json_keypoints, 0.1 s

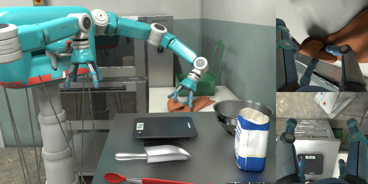R 290 15 220, 0 0 -100, 0 100 0, 126, tips 0 -73 123, 72 0 123, 0 72 123, -72 0 123. L 379 472 34, -18 -60 -78, 23 74 -63, 25, tips 0 20 122, 90 0 114, 0 -18 122, -89 0 115. Base. Camera 1098 -490 460, -69 66 -29, 70 71 -4
{"right": {"points": [289.9, 15.2, 340.4, 289.8, -57.8, 220.4, 289.9, 88.3, 220.4], "thumb": [0.0, -72.6, 123.2], "index": [72.4, 0.0, 123.3], "middle": [0.0, 72.4, 123.3], "ring": [-72.4, 0.0, 123.3]}, "left": {"points": [400.8, 543.9, 127.9, 384.1, 488.6, 20.3, 373.6, 455.4, 48.2], "thumb": [0.0, 19.7, 122.4], "index": [90.2, 0.0, 113.7], "middle": [0.0, -18.3, 122.2], "ring": [-88.6, 0.0, 114.9]}, "base": [0.0, 0.0, 0.000]}

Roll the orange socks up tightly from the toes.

{"right": {"points": [290.0, 15.1, 340.4, 289.8, -57.9, 220.4, 289.8, 88.2, 220.5], "thumb": [0.0, -72.5, 123.2], "index": [72.3, 0.0, 123.3], "middle": [0.0, 72.3, 123.3]}, "left": {"points": [399.1, 540.1, 134.3, 386.2, 495.1, 19.9, 371.8, 449.9, 54.3], "thumb": [0.0, 25.4, 123.4], "index": [93.8, 0.0, 110.8], "middle": [0.0, -25.6, 123.1], "ring": [-93.4, 0.0, 111.3]}, "base": [-0.1, 0.0, 0.000]}
